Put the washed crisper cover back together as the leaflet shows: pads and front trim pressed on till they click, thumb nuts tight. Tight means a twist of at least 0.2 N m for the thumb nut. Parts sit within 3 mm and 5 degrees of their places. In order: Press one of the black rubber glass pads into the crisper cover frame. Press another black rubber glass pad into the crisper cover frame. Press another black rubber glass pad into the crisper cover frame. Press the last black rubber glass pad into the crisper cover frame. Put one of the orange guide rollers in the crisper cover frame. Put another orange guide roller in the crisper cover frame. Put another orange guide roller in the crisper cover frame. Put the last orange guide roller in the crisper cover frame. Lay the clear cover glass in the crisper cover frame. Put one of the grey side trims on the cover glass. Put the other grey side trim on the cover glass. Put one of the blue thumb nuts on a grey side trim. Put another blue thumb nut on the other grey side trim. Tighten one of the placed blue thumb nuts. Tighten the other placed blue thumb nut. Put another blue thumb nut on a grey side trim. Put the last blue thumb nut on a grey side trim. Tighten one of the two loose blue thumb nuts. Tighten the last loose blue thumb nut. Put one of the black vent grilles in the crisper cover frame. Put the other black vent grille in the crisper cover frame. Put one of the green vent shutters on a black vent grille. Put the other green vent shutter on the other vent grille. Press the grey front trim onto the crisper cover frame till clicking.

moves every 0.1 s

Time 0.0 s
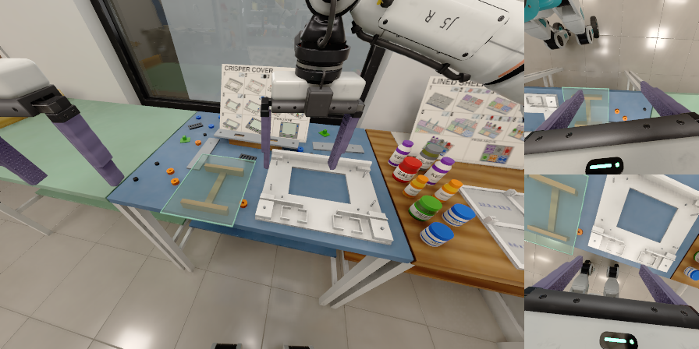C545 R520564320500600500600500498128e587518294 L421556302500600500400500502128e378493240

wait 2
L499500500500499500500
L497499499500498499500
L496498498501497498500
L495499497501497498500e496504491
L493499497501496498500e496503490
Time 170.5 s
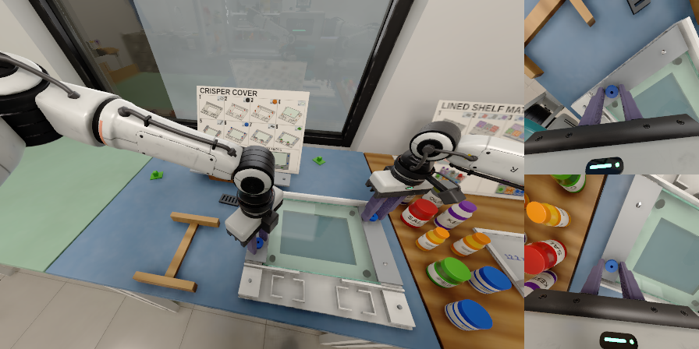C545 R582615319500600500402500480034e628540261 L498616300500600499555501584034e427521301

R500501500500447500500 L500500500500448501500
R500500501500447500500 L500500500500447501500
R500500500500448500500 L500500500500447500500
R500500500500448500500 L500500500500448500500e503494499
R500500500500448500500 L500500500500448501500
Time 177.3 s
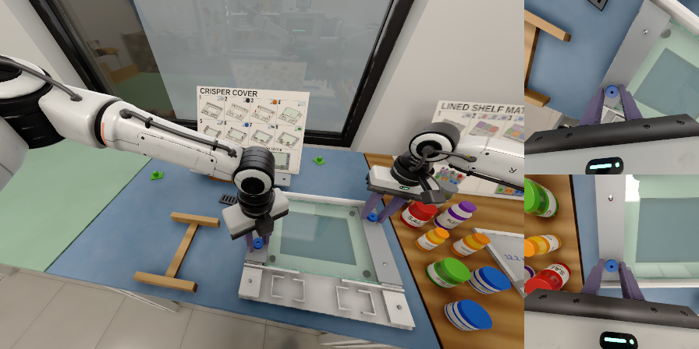C545 R582615319500600500402500521034e628540261 L498616300500600499584501555034e427522301

R500500500500447500500 L500499500501447501500
R500499500500446500500 L500500500500447500500
R500500500500446500500 L500501500500446500500
R500500501500446500500 L500500500500446501500e503493499
R500500500500446500500 L500500500500446501500
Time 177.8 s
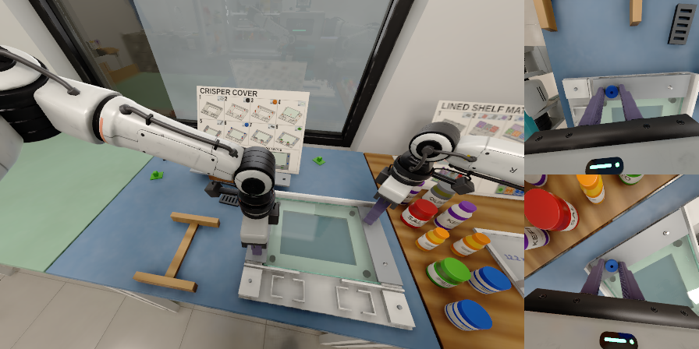C545 R581615319500600500432500427034e628540261 L498616300500600499496501600034e428519301

R500500500500446500500e500498500 L500500500500446500500
R500500500500447500500 L500500500500446500500
R500500500500447500500 L500500500500446501500e504493499
R500500500499446500500 L500500500500446501500
R500500500499446500500 L500499500500447500500e503492498
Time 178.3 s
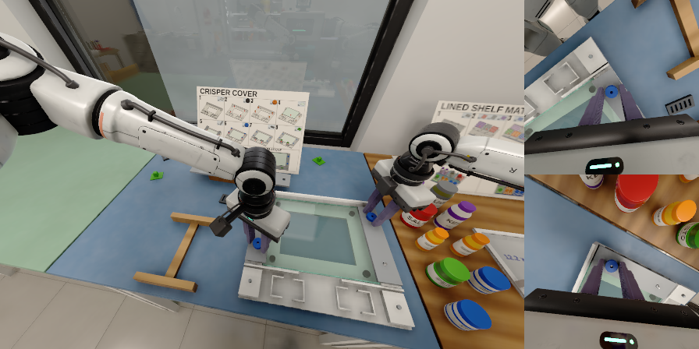C545 R581616319500600500527500404034e628539261 L497616300499600499412500548034e430517300

R500500500500446500500 L500500500500447500500
R500500500500446500500e500497500 L500500500500446500500e504493498
R500500500500446500500 L500500500500446500500
R500500500500447500500 L500500500500446500500e505490497
R500500500500447500500 L500500499500446500500
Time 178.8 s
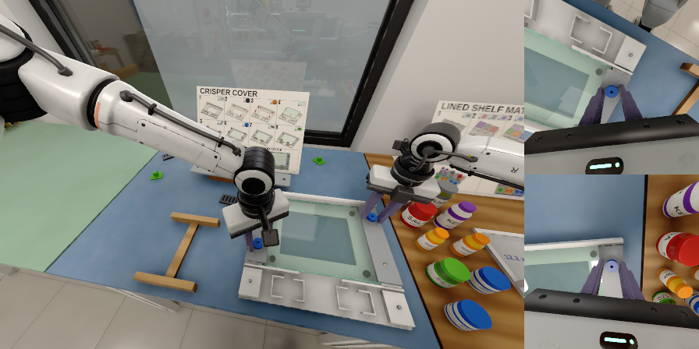C545 R581615319500600500596500473034e628539261 L498616300500600499414500450034e432512299

R500500500500455500466 L500500499500455501466
R500500500500475499500 L500500500500476500500
L500500501500493500500
R500500500
hold
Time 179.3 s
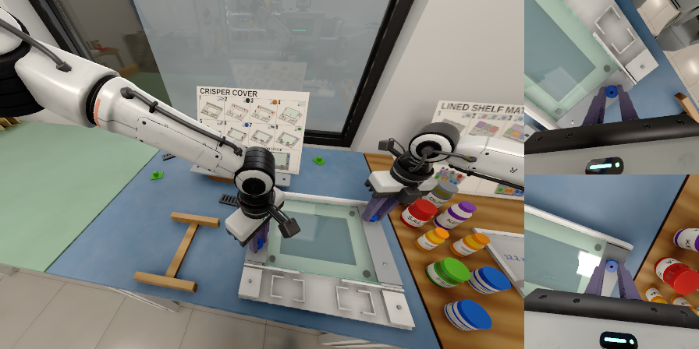C545 R581615319501600501600499505026e628539261 L498616300500600499434499425025e433510299

hold
R500500500500509500500 L499500500500509500500
R500500500500529500500 L499500500500529500500
R500500500500546500500e500498500 L500500500500546500500e497506502
R500500500500552501500 L500500500500553500500
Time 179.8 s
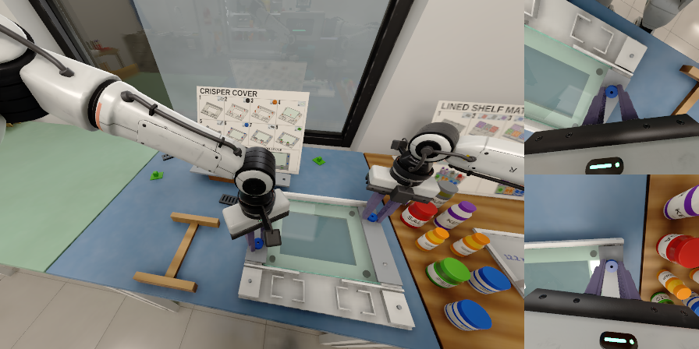C545 R582616319501600500590500457026e628539261 L498616299499600499406499466025e432512299

R500500500500553501500 L500500500500553500500
R500500500500553500500 L500500500500553499500e495506501
R500500500501553500500 L500499500500553499500
R500500500501554500500e501498499 L500499500500553499500
R500500500501553500500 L500499500499553499500
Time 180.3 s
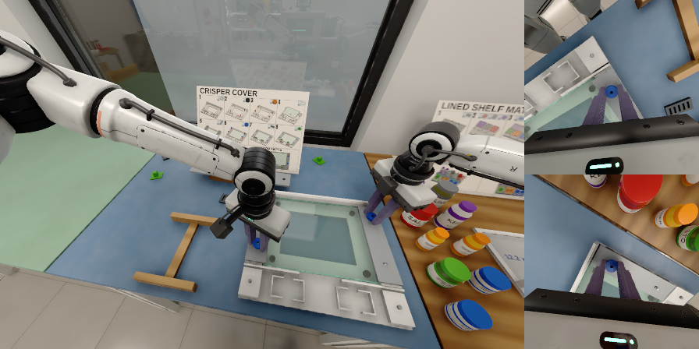C545 R582615319500600500511500401026e628539261 L498616299500600500422500562025e430516300

R500500500501553500500 L500499500499553500500e496507502
R500500500501553500500 L500499500499553500500
R500500500501553500500 L500499500500553499500e497503500
R500500500501553500500 L500499500499553499500
R500500500501553499500 L500499500499553500500
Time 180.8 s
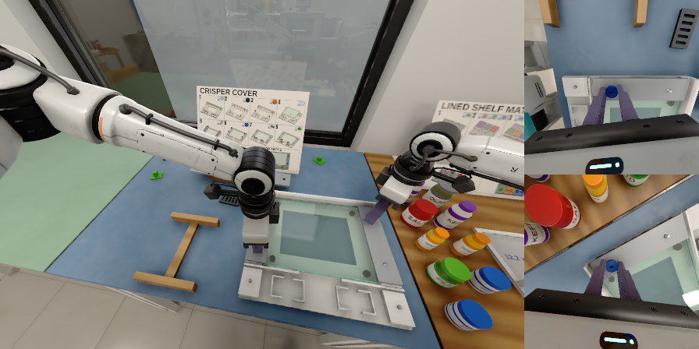C545 R581615319500600500422500438026e628539261 L497616300500600500511500599025e428519301

R500500500500553499500e500498500 L500499500500553500500e498505501
R500500500500553499500 L500499500500553500500
R500499500500553499500 L500499500499554500500e498504501
R500499500500554499500 L500499500499554500500
R500499500500554499500 L500499500500553500500e498502500
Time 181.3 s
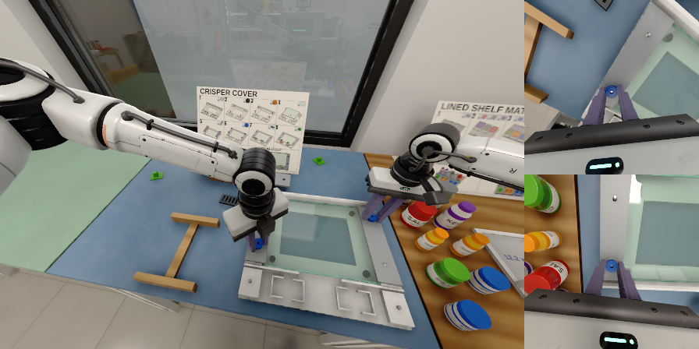C545 R581616319500600500403500525026e628540261 L498616300499600499586501551025e427523301

R500499500500553499500 L500499500500553499500
R500499500500553499500 L500499500500553499500
R500499500500553499500e500497501 L500499500500553499500e499501500
R501499500500553499500 L500499500500553499500
R501499500500553499500 L500499500499553499500
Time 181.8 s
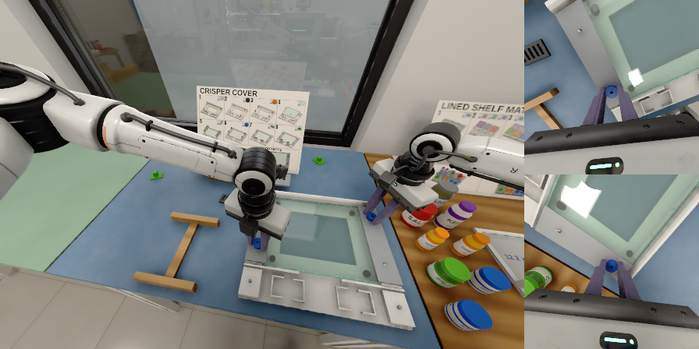C545 R581615319500600500479500598026e628540261 L498616300499600500584500446025e427524301

R501499500500553500500 L500499500499553500500e498504501
R500499500500553500500 L500499500500553499500
R500499500500545500500 L500499500500545499500
R500499500500524500500 L499499500499524500500
R500499500500507500500 L499499500499507500500
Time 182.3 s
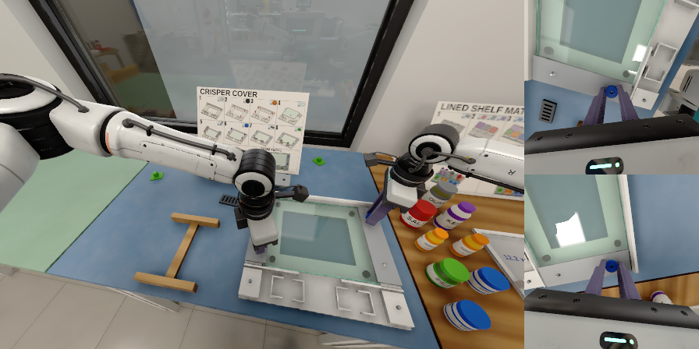C545 R581616319500600500549500587026e628541261 L498617300500600500527500404025e426527302

Le500496499
hold
hold
R500499500500500500515 L499499500500499500515
R500499500500500500508 L499499500500499500509
hold
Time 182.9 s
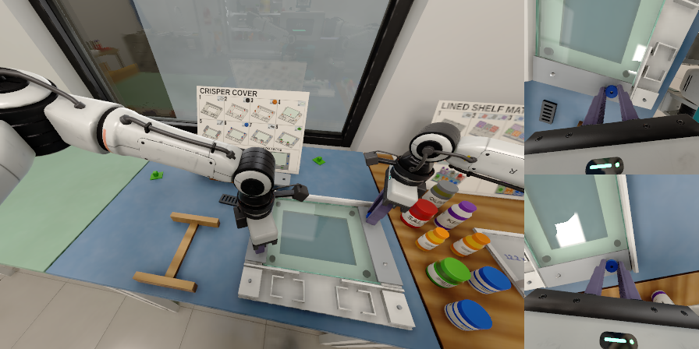C545 R581615319500600500549500587032e628540261 L498616300500600500527500404025e426525302

hold
hold
hold
R500501500500492500500 L501500499500492500500
R500500500500471500500 L501500499500471500500
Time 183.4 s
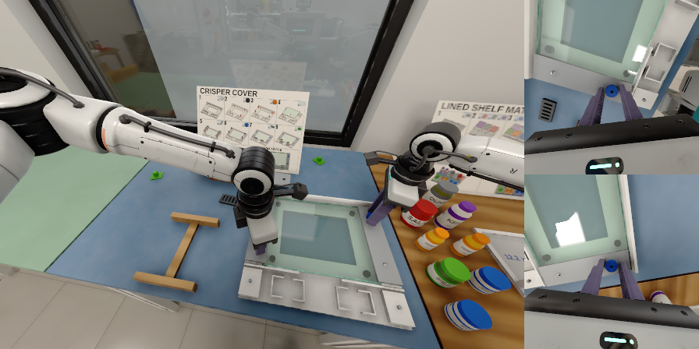C545 R581615319500600500545500589034e628540261 L497616300500600500532500405034e426525302

R500500500500454500500e500498500 L500500500500454501500
R500500500500448499500 L500500500500449501500
R500500500500448499500 L500500500500448500500e501495499
R500500500500448500500e500499500 L500500500500448500500
R500499500500447500500 L500500500500448500500
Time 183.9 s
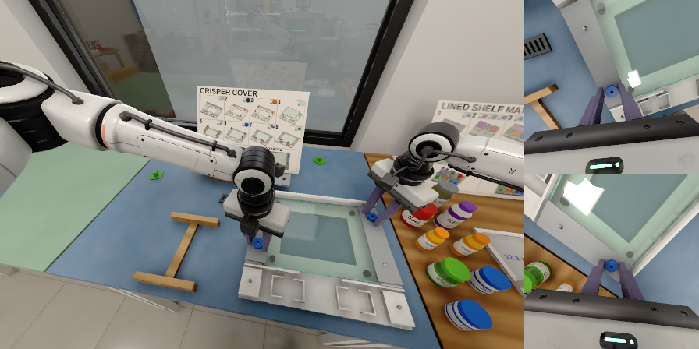C545 R581615319500600500454500589034e628540261 L498616300500600499595500470034e427523301

R500500500500447500500 L500500500500447500500
R500501499499448500500 L500500500500447501500
R500500500500448500500e499497499 L500500500500448501500e503494499
R500500500500448500500 L500500500500448500500
R500499500500448500500 L500500500500448500500
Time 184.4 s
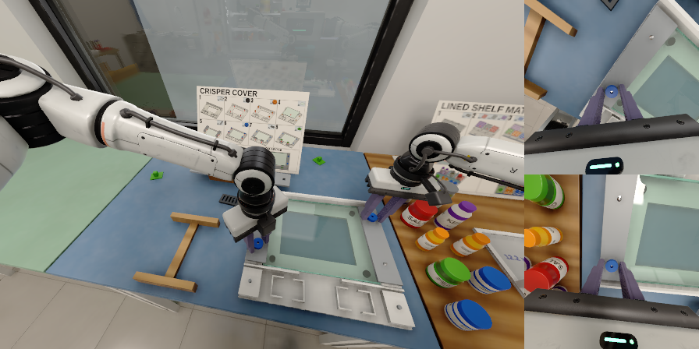C545 R582615319500600500400500509034e628539261 L497616300500600499576501564034e427522301

R500499501500448500500 L500500500500448501500e503496500
R500500500500447500500 L500500500500448501500
R500501500499447500500 L500500500500448501500e503493499
R500500500499448500500 L499500500500447500500
R500500500500448500500 L500499500501447500500
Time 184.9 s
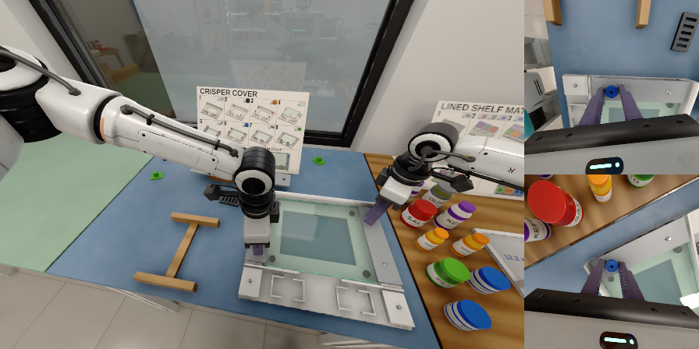C545 R582616319500600500439500421034e628540261 L497616300500600499487501599034e428519301

R500500499500448500500e501497499 L500500500500448501500e503494499
R500500500500448500500 L500500500500448501500
R500499501500447500500 L500500500500448500500e503492498
R500500500499447500500 L500500499500448500500
R500500500499448500500 L500500500500448500500
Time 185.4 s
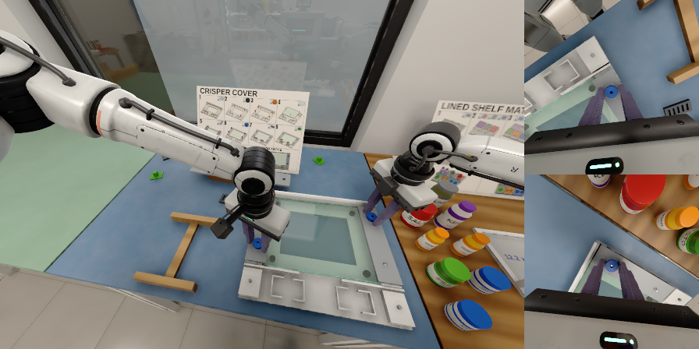C545 R582615319500600500534500406034e628539261 L497616299500600499410500543034e430515300

R500501500500448500500 L500500500500447500500e503492498
R500500500500448500500 L500500500500447500500
R500500500500448500500e501497499 L500500500500448501500
R500500500500447500500 L501500500500448500500
R500500500500455500500 L500500500500456500500
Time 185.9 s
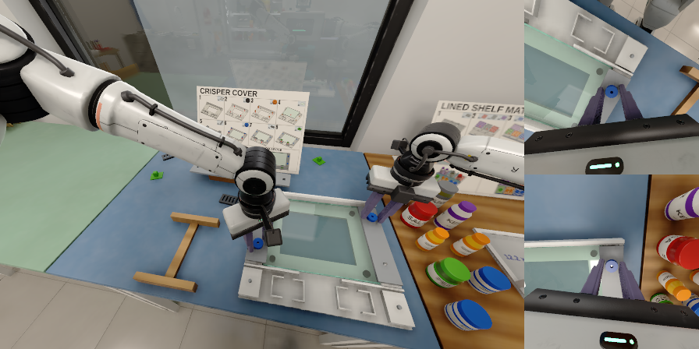C545 R581615319500600501597500478034e628539261 L498616300500600499415499447034e432512299

R500500500500477500500 L499500500500476500500
R500500500500494499500
hold
R500500500500500500466 L500500500500501500466
hold
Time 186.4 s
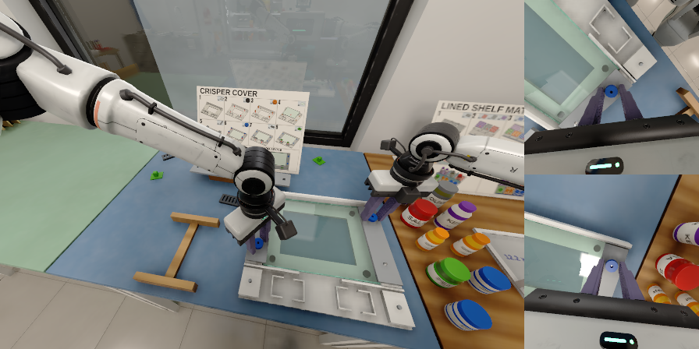C545 R581615319500600501600500499034e628539261 L497616300500600499428499430034e432511299

hold
hold
hold
hold
R500500500500509500500 L500500500500508500500
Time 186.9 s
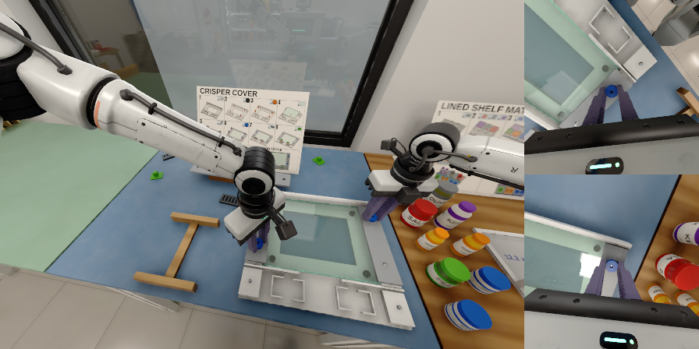C545 R581615319500600501600500497026e628539261 L497616300500600499427499432026e432511299

R500500500500529500500 L500500500500529500500e499502501
R500500500500546500500 L500500500500546500500
R500500500500552500500 L500500499500552500500
R500500500500553500500 L500500499500553500500e496508502
R500500500500553500500e501497500 L500500499499553499500
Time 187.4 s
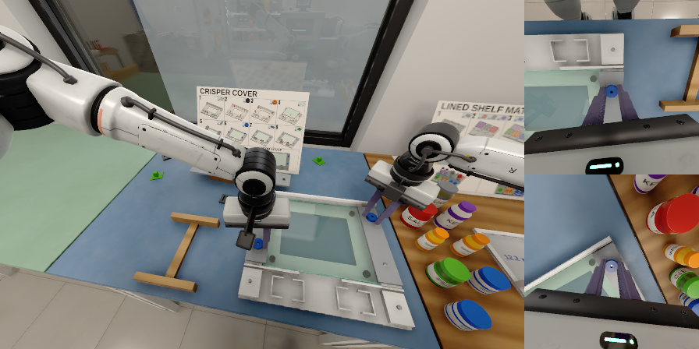C545 R581615319500600500561500421026e628539261 L498616300499600500401499513026e431515300

R500500500500553500500 L500499499499553499500e496506501
R500500500500553500500 L500499499500553499500
R500500500501553500500 L500499499500554500500
R500500500501553500500 L499499500499553500500e497505501
R500500500501553500500 L499499500499553500500
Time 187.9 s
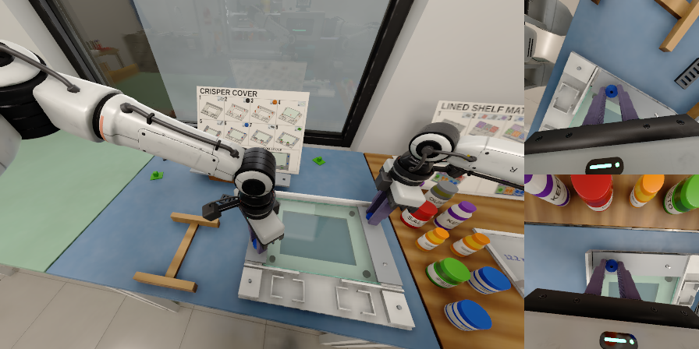C545 R581616319500600500465500406026e628539261 L498616300500600500459500591026e429518301

R500500500501554500500 L499499500499553500500
R500499500501554500500 L499499500499553500500e497506501
R500499500501553499500 L499499500499553500500
R500499500500553499500 L499499500500553500500e498503500
R500499500500553499500 L499499500499553500500
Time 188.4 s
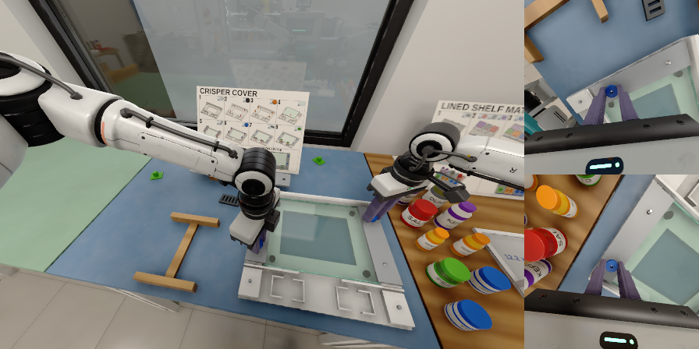C545 R581615319500600500402500481026e628540261 L498616299499600500556500583026e428521301

R500499500500553499500e499498499 L499499500499553500500e498502500
R500499500501553499500 L499499500500553500500
R500499500500553499500 L499499500500553500500
R500499500500553500500 L500499500500553500500e498504501
R500499500500553500500 L500499500500553499500
